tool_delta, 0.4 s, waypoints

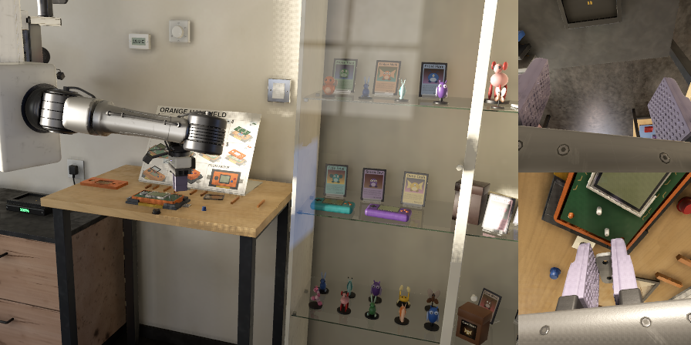R -238 467 1622, 1 100 0, -38 0 93, 16. L -834 265 2056, 0 100 0, 81 0 -58, 94. Base. Camera 527, 1 25 97, 100 -3 0

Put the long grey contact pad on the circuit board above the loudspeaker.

R537501510500501486497 L500500500 B500500500
